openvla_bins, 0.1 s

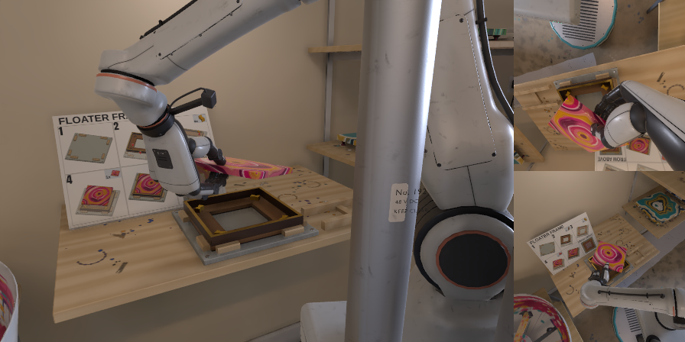R -84 -10 783, 41 -2 91, -10 99 7, 8, tips 24 55 174, 33 85 177, 9 85 176, -14 61 79, -31 59 72. Base. Camera 1240, -2 -95 -30

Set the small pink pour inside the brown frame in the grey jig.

123 127 131 128 141 132 0 128 129 128 128 128 128 128 128 128 128 128 128 128 128 128 128 128 128
